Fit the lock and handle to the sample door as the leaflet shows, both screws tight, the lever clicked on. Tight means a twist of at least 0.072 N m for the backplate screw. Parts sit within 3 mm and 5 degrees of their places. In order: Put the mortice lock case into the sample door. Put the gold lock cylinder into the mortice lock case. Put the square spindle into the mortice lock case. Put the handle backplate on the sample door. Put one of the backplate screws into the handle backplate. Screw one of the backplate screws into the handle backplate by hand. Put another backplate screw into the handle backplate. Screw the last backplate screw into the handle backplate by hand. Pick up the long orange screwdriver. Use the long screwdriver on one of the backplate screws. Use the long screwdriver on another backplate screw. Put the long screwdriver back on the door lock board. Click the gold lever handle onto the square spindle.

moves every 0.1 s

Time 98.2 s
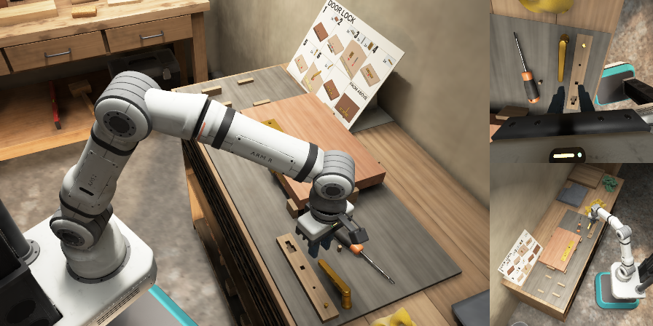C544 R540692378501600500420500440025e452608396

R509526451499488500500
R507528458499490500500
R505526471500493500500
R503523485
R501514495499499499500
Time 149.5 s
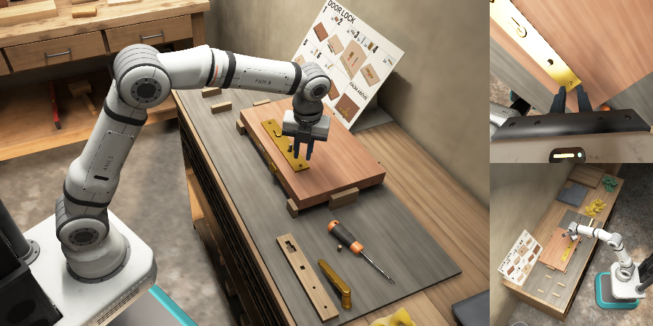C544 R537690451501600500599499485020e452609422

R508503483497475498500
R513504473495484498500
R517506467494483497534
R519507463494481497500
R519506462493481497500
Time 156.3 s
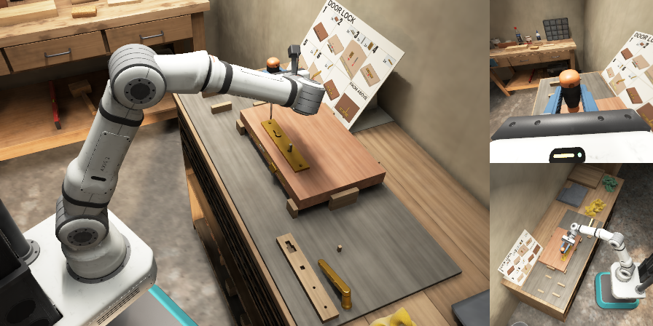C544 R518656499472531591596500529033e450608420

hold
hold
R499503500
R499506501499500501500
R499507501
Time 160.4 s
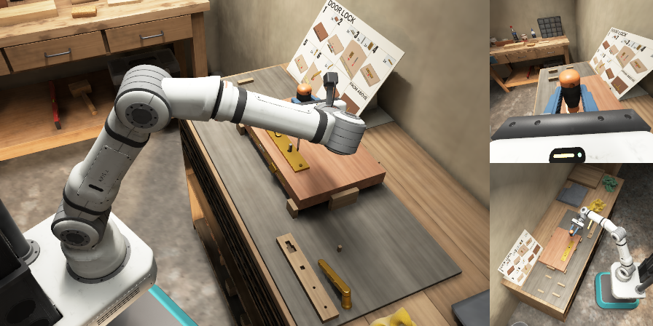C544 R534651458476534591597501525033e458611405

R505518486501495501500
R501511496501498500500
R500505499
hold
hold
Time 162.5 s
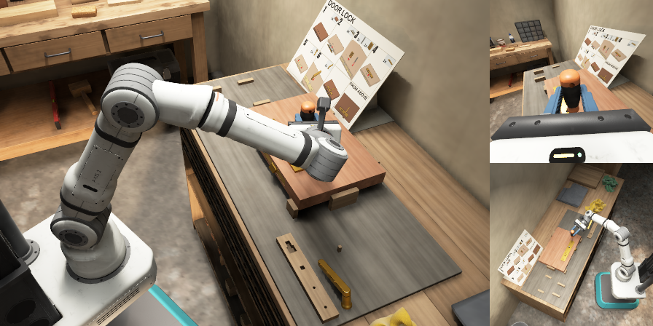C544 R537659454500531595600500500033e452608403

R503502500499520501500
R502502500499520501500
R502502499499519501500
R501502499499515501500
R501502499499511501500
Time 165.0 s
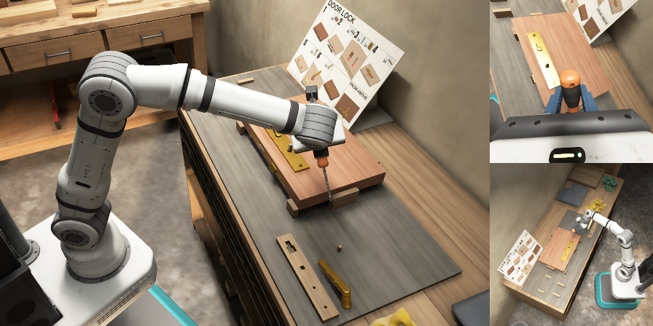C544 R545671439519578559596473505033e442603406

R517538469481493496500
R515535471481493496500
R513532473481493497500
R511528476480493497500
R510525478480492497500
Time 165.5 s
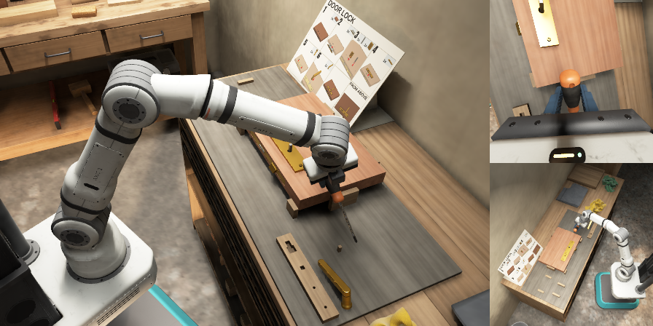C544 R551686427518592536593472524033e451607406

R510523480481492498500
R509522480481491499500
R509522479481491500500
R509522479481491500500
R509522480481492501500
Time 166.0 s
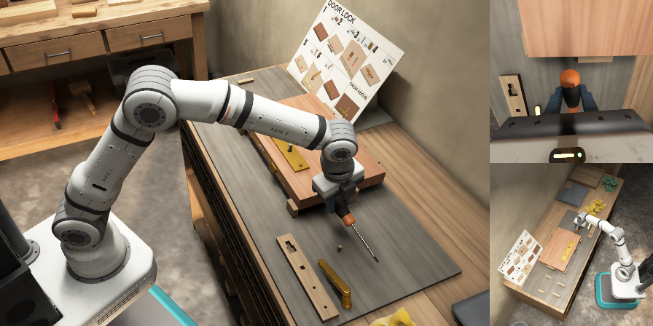C544 R557699415516599504586484548033e458612408

R509522480481492501500
R509525480482492501500
R508527481483492501500
R506527487488494501500
R503524493492497501500
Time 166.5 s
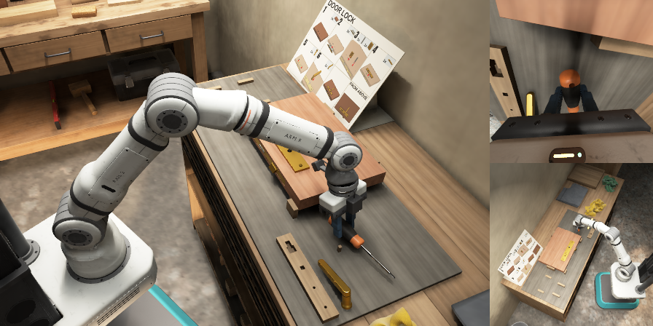C544 R561711407515597480580500560033e466617411

R501518496
R500512498
hold
R500502500
hold
hold
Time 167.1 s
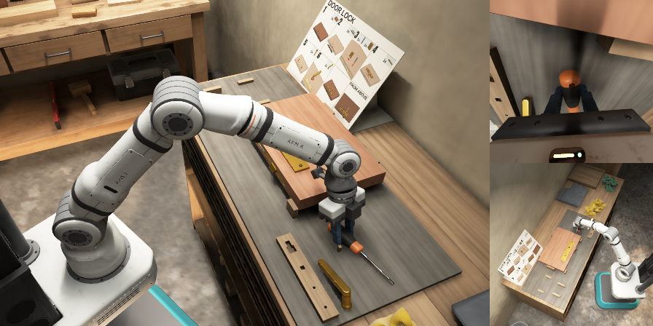C544 R561716406514597478580502560033e469619411

R500500500500499500519
hold
hold
hold
hold
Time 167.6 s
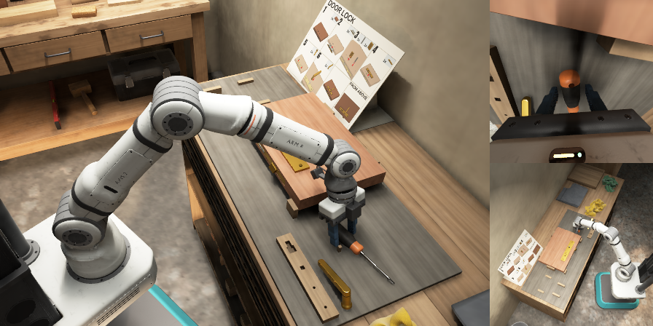C544 R561716406515597478579502561052e469619411

hold
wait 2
R498488503
R496476504
R494467502502501500500
R494467495504502502500
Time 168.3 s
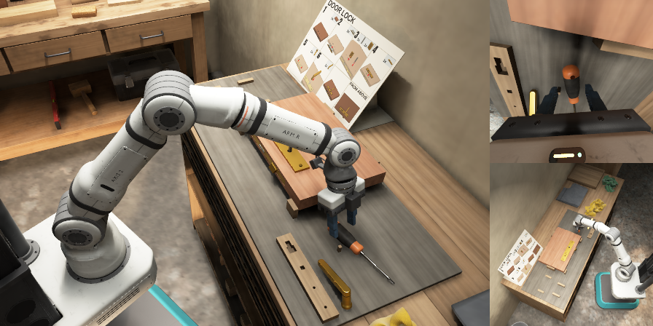C544 R559707407514597480580501560052e465617411

R495474480508504504500
R496483466512506506488
R496490455515507507500
R497491453516507507500
R497491452516507508500
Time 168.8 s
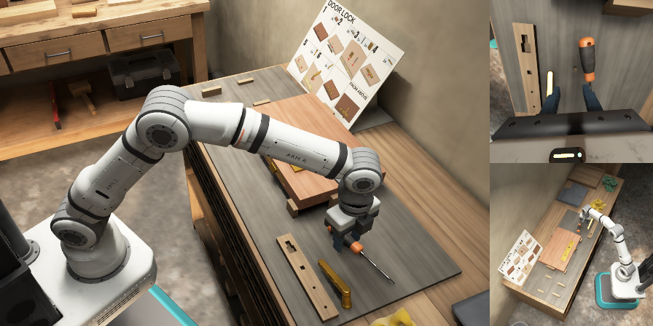C544 R557699391504600498585497553042e466617400

R497491452516507509500
R496492452515507509500
R496492454514507509500
R496496461512506508500
R497504471510505507500
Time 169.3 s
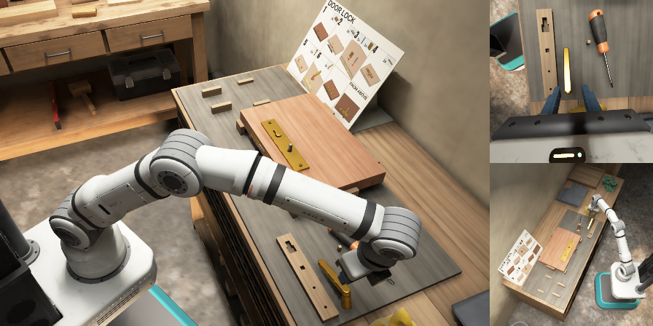C544 R555695368491597524591499541040e473628383

R496512486507503505500
R497517496
R498513501
R499505501
hold
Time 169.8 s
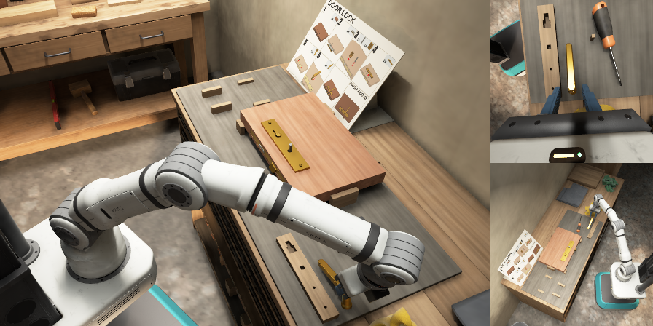C544 R554701364487594530592500539040e476632379

hold
hold
R499508502500501501500
R499516504
R498521506
R498519506
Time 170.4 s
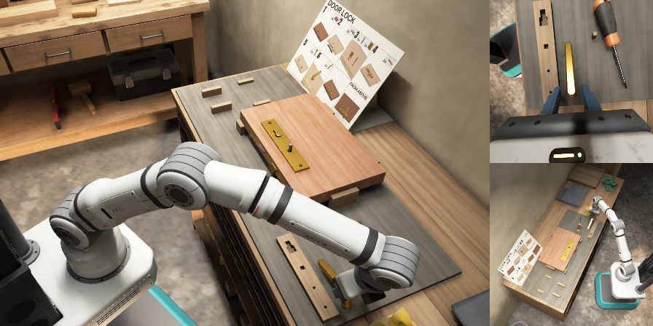C544 R554707366487594530593501538040e476632379

R498515505
R499511504
R499506502
R499502501
hold
R500499500501500500460
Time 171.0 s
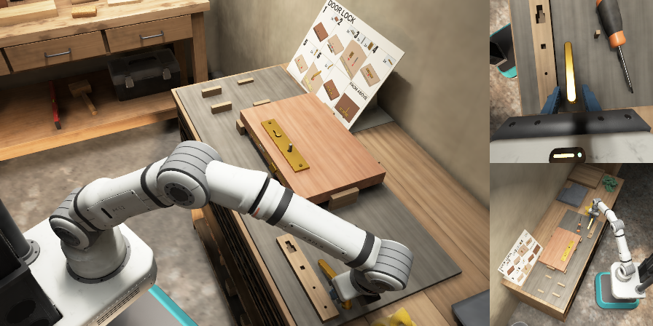C544 R553711367487594530593501538040e476632380

hold
R500500500
hold
hold
hold
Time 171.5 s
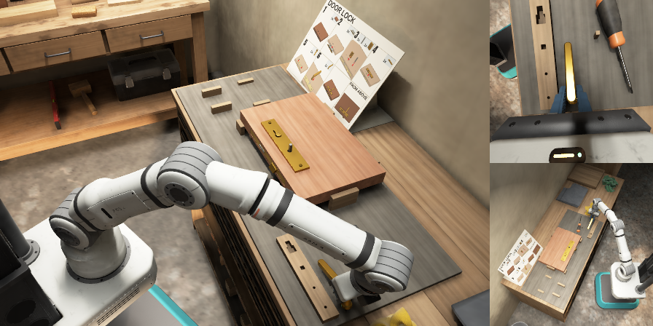C544 R553711367487594531593501538018e476632379

hold
hold
R500490504500502500500
R499480510501504499500
R496474523503509498500
R493477534504514498500
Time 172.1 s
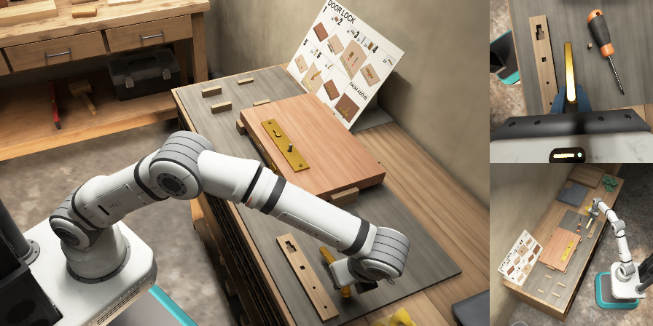C544 R552704373491594534595498530018e473628381

R493481542505517498500
R493484543506518497500
R492487543506518497500
R492488543506518497500
R492488544505518497500
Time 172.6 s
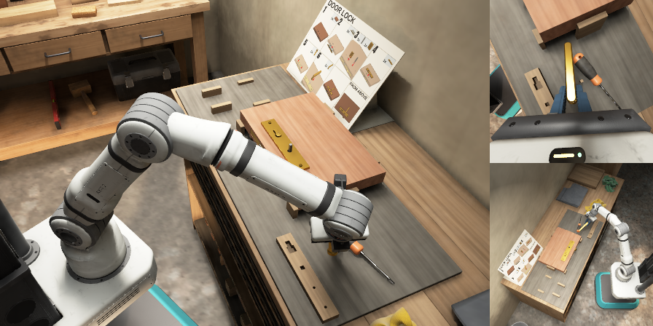C544 R548697395508590543600492498018e460614391

R493488543505518497500
R492487542505518498500
R492487542506518498500
R492487542505518498500
R492488542505518499500
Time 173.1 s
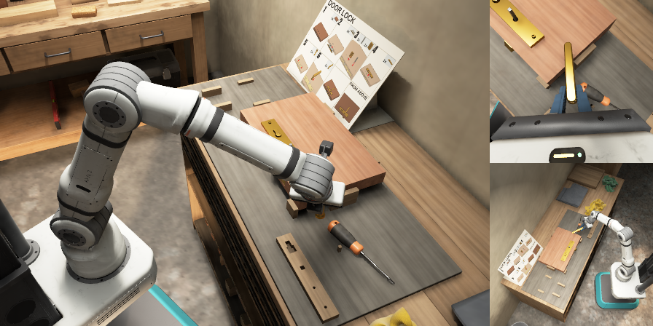C544 R545691417526586544594489466018e446605400

R492488542505518499500
R492488542505519499500
R492487542505519499500
R492488542505518499500
R492488541504518500500
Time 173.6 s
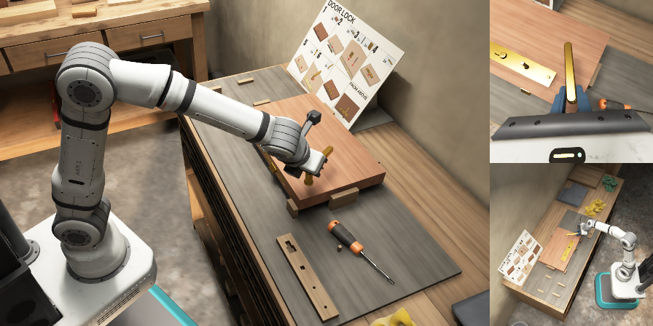C544 R541686438541582540577492437018e433600408

R491488541504518500500
R491488540504518500500
R492490538504518500500
R492491536504517501500
R493492535504516501500
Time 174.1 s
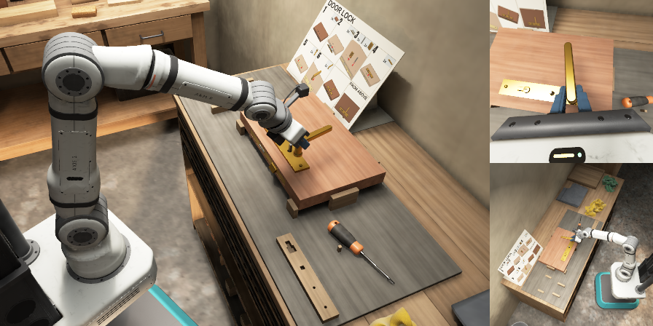C544 R537681457551580530555497416018e425598413

R493494532504514500500
R493498529503513500500
R494505521503510500500
R497510514502507501500
R499509506
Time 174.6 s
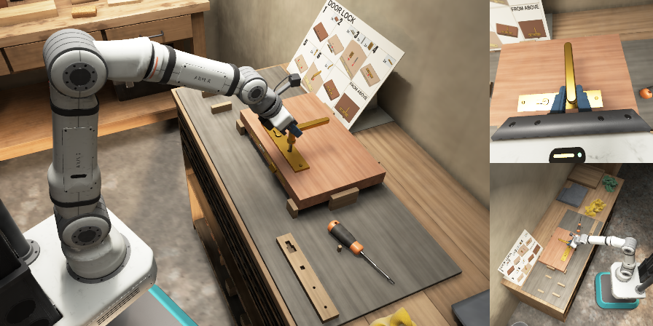C544 R534682468556579524539500408018e425598416

hold
R499500500
hold
hold
R500502499500501499500
R500504499501501498500
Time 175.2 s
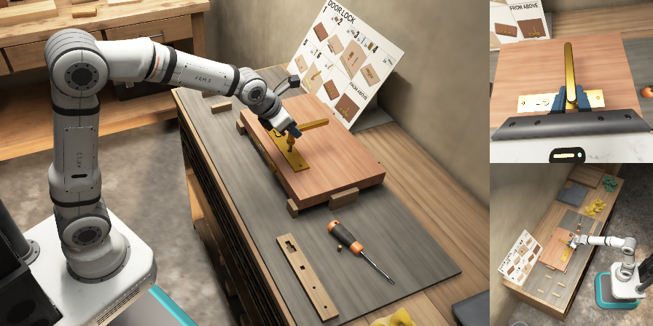C544 R534683468556579524538500408018e425598417

R499507499
R499508499
R500510500
R500512500
R500512500
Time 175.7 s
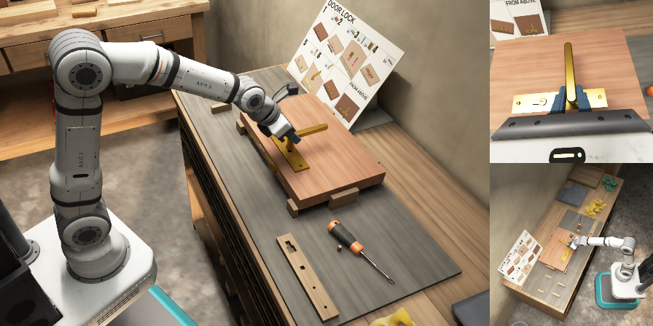C544 R534688468557578524538501408018e427599418

R499511500
R500509500
R500507500
R500505500
R500504500
R500501500
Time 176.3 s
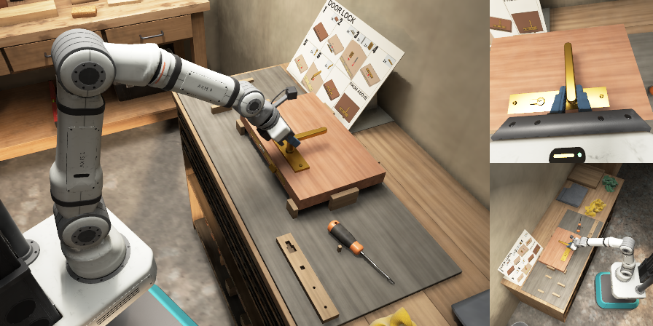C544 R534691468558578524538501408018e428599418

R500498500
hold
hold
R500499500
R500500500500500500520
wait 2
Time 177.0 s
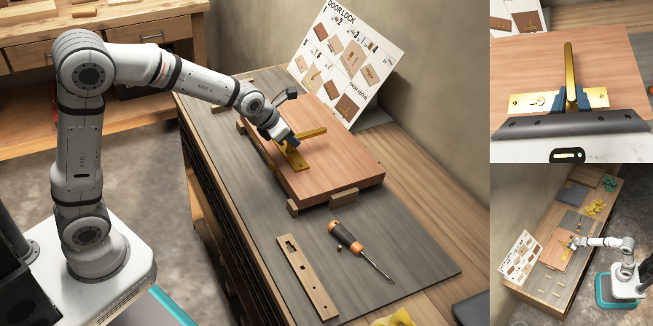C544 R534691468557578524538500408018e428599418

hold
hold
hold
hold
hold
R493490497
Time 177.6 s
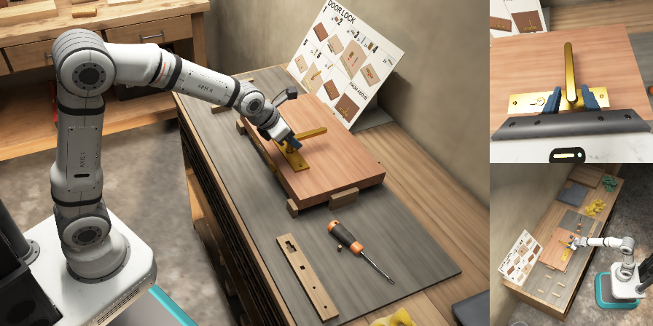C544 R534691468557578524538501408038e428599418

R485479493
R474466489
R468462486
R465461484
R464464483
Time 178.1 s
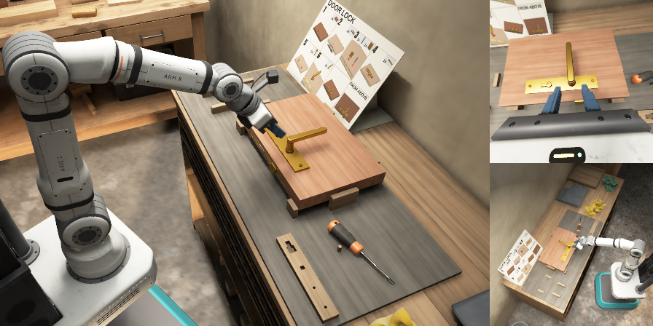C544 R520674462558578524538500408038e411596410

R469471486
R477479490
R488489494
hold
R500499500
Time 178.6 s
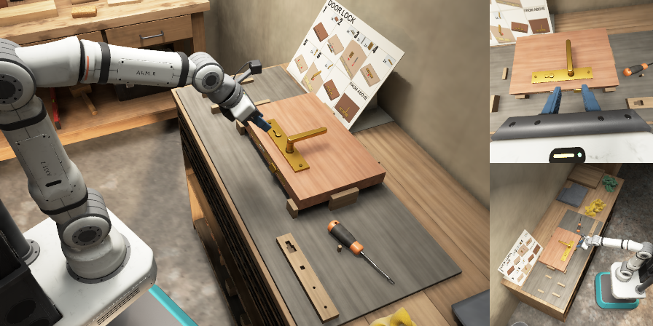C544 R512667458557578524538500408038e398596404

hold
hold
hold
hold
hold
